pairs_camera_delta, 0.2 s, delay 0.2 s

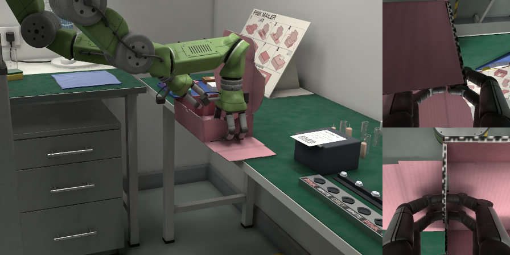R 106 35 1529, -2 95 32, -40 -30 87, 0, tips 18 -8 130, 18 5 129, -18 7 130, -18 -8 130. L 37 -85 1712, 67 47 58, -39 -44 81, 6, tips 18 10 129, 18 -11 127, -18 -8 127, -18 11 125. Base. Camera 1281, 2 -95 -32

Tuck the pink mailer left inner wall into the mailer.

R: position x=+1 y=+0 z=+2 rotation rx=+0.0 ry=-0.5 rz=+0.0 grip=+1 thumb thumb_x=+1 thumb_y=+8 thumb_z=-5 index index_x=-1 index_y=-13 index_z=-7 middle middle_x=-1 middle_y=-17 middle_z=-12 ring ring_x=-1 ring_y=+18 ring_z=-13 | L: position x=-2 y=+0 z=+0 rotation rx=-0.4 ry=-0.8 rz=+1.1 grip=-6 thumb thumb_x=+0 thumb_y=-7 thumb_z=-3 index index_x=+0 index_y=+6 index_z=-3 middle middle_x=+0 middle_y=+6 middle_z=-3 ring ring_x=+0 ring_y=-8 ring_z=-1 | base forward=+0 left=+0 turn_left=-0.1
